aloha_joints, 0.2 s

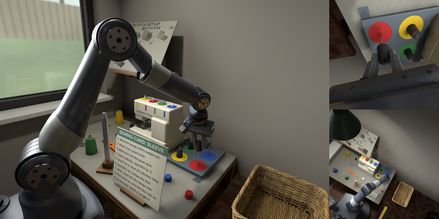R joints 23 37 81 12 48 -39, 567 -180 131, 30 4 -95, -14 99 0, 27. Torso joints 421. Base. Camera -62 -491 520, 73 59 -33, 64 -77 4
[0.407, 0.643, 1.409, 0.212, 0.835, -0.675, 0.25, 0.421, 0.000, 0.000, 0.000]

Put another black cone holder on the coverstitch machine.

[0.410, 0.669, 1.419, 0.214, 0.790, -0.682, 0.20, 0.421, 0.000, 0.000, 0.000]
